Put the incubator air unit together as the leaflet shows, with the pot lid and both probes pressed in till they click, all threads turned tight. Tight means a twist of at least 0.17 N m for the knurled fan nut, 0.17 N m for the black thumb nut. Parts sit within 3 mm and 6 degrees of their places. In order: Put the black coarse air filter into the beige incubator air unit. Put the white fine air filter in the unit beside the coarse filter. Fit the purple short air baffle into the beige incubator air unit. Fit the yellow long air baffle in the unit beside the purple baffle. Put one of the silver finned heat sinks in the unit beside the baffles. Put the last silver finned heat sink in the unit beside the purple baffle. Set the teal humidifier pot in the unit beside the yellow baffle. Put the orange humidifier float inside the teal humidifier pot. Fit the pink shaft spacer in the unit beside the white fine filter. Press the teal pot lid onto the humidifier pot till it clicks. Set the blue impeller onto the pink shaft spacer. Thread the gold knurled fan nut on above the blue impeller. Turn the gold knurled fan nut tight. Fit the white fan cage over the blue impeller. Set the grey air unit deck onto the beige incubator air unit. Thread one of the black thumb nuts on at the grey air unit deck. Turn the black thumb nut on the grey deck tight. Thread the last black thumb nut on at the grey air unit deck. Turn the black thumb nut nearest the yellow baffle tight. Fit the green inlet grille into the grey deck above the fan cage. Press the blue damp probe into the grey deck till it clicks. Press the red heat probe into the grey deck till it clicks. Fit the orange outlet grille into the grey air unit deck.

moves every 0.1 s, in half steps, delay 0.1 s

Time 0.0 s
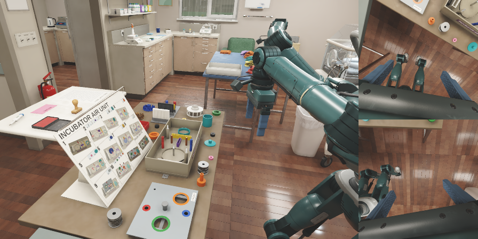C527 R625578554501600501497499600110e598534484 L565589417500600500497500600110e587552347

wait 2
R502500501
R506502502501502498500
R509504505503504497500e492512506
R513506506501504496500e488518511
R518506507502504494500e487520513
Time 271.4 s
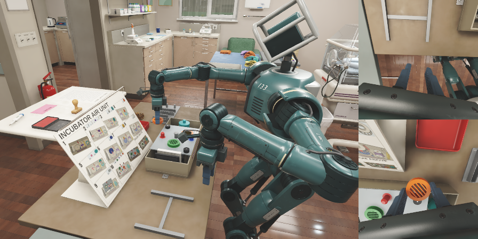C527 R481631504501600501479499598053e533581556 L526623391500600501541499591033e587583348

R593490463500432500500
R606498460501432498500
R613506458500436497500
R606520463500446497500
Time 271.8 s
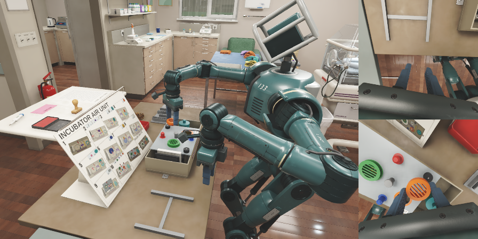C527 R502630496500600502436499577053e535581562 L527623391500600501541499591033e587583348

R585532469498458499500
R555532481498474499500
R523518491
hold
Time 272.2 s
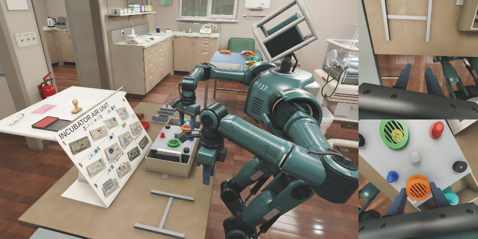C527 R514636492501600501421500561053e535584563 L526623391500600501541499591033e587583348

R500500500501500498500
hold
R498500499500500500500
R497506500
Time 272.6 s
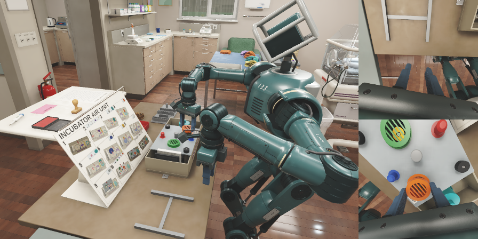C527 R514636492501600502421500561053e535584562 L526623391500600501541499591033e587583348

R499514502500500500500
R499518502
R500516500
R500510500
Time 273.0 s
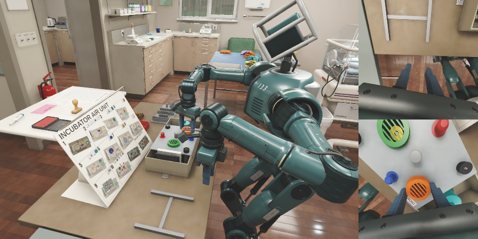C527 R514638492501600502421500561053e535586563 L526623391500600501541499591033e587583348

hold
hold
R500500500
R500496500500500500500
R500494500501500498500e498488499
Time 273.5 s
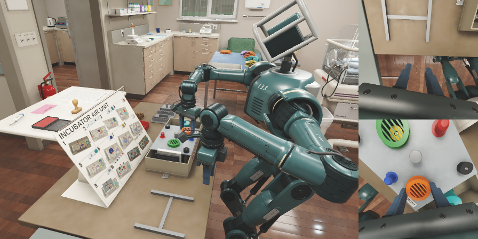C527 R514638492501600502421500561053e535586563 L526623391500600501541499591033e587583348

R501494498
R501496498
hold
hold
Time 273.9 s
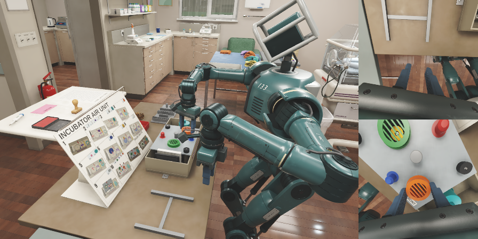C527 R514637492502600502421500561053e535584562 L526623391500600501541499591033e587583348

hold
R500500503
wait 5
R501500498
hold
R500500500500498500500
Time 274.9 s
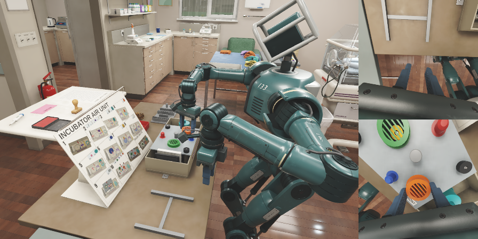C527 R514638492502600502421500561053e535584562 L526623391500600501541499591033e587583348

hold
hold
R500506500
R502510501
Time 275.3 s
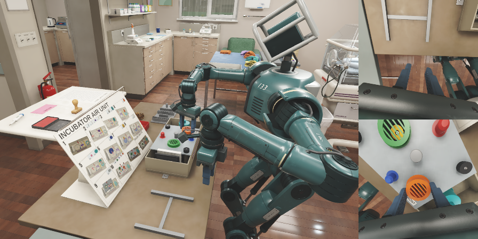C527 R514638492502600502421500561053e535585562 L526623391500600501541499591033e587583348

R502510501
hold
hold
hold
R500504500
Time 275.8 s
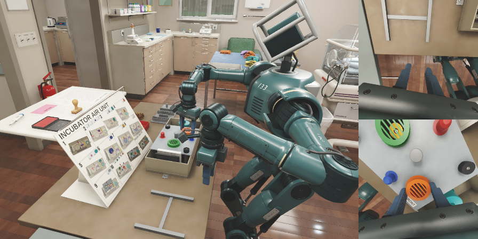C527 R514639492502600502421500561053e535585563 L526623391500600501541499591033e587583348

R500508500
hold
hold
hold
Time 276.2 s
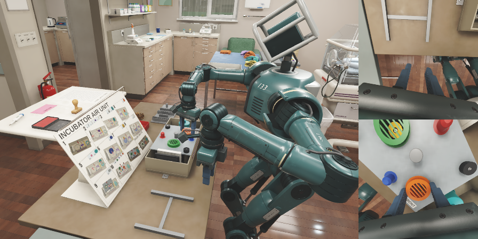C527 R514640492502600502421500561053e535586563 L526623391500600501541499591033e587583348

R500502500501500498511
hold
hold
hold
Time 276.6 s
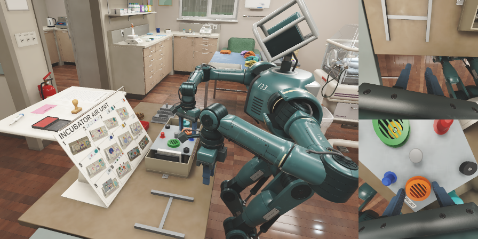C527 R514640492502600503421500561064e535586562 L526623391500600501541499591033e587583348

R500490500
R500474500
R504448493496512505500
R510424482488530511500
R515406473483546517500
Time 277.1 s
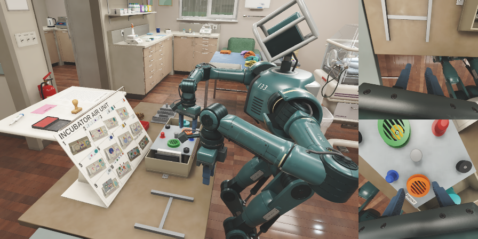C527 R515633491500600501424500565064e535582563 L526623391500600501541499591033e587583348

R517400467482556522500
R516410469484554523500e505442494
R513428475488546521500
R508456484493532515500
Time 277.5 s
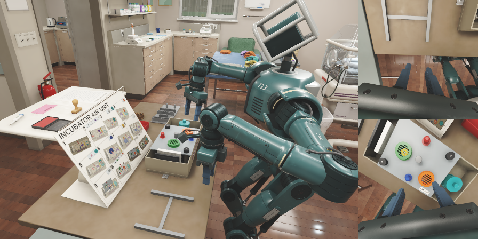C527 R518614485482598492454499589064e536571562 L527623391500600501541499591033e587583348

R504482493
R501496498499504502500
R500500500
hold
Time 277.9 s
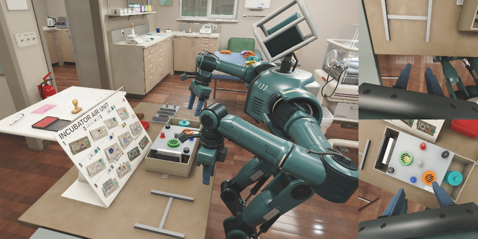C527 R519610484476597492463499593064e537569561 L526623391500600501541499591033e587583348

hold
hold
hold
hold
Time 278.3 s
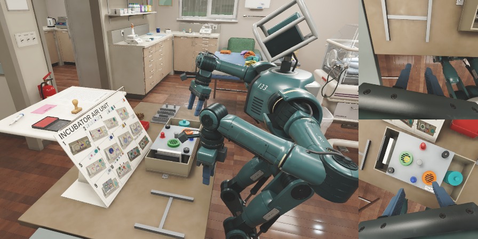C527 R519610484477597492463499593064e537569561 L526623391500600501541499591033e587583348

hold
hold
hold
hold
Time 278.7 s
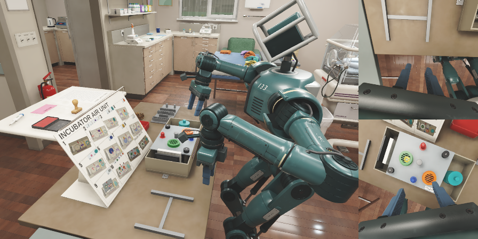C527 R519610484477597492463499593064e537569561 L526623391500600501541499591033e587583348

done
